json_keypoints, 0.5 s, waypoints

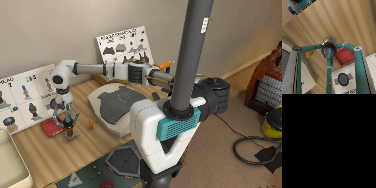R 551 200 919, 0 0 -100, 76 65 0, 49, tips 0 -31 199, 28 14 199, -26 16 199. Camera -388 365 1800, 67 -44 -60, -50 -86 7
{"arm": {"points": [550.9, 200.8, 1038.8, 524.5, 178.1, 918.9, 576.8, 222.8, 918.7], "thumb": [0.0, -31.2, 198.6], "index": [27.5, 14.3, 199.3], "middle": [-25.8, 15.8, 198.9]}}

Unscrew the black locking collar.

{"arm": {"points": [550.2, 200.6, 1038.5, 525.0, 175.4, 918.5, 576.2, 224.7, 918.5], "thumb": [0.0, -32.0, 198.6], "index": [28.0, 14.5, 199.8], "middle": [-27.4, 16.6, 199.1]}}
